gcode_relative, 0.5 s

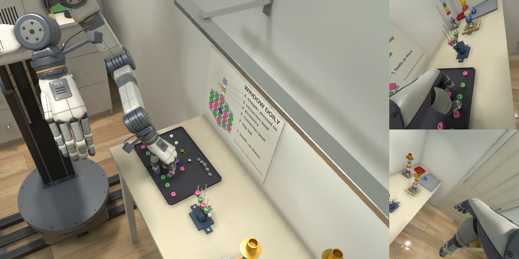R 619 90 494, 0 0 -100, 100 0 0, 96, tips 15 -12 123, 21 106 124, 4 106 125, -13 107 122, -28 104 102. L 504 338 46, 6 -6 -100, -76 -65 0, 13, tips 15 -27 124, 15 -66 126, 7 -44 74, -10 -41 66, -21 -39 59. Camera 1181 33 1095, -57 35 -74, 47 88 6

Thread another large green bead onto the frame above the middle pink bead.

T1 G91 G1 X0.1 Y0.0 Z0.0
T2 G91 G1 X-0.2 Y0.0 Z-16.5 A0.0 B0.0 C0.0 S12.7
T2 M100 (ring) 0.0 1.0 0.4
